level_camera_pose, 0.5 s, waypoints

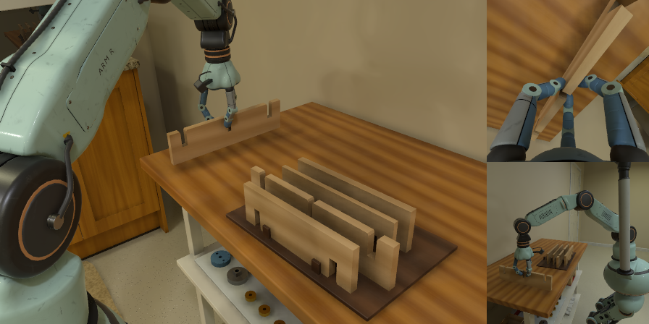R -76 386 968, 0 100 0, -56 0 83, 21, tips 0 -13 147, 18 12 146, -19 12 145. Base. Camera 1315, -3 46 89, 100 7 0
R481597492500600500444500583021t500500500i500500500m500500500 B500500500

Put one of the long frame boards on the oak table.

R481599492502600496443504582007t500518490i495488496m505488495
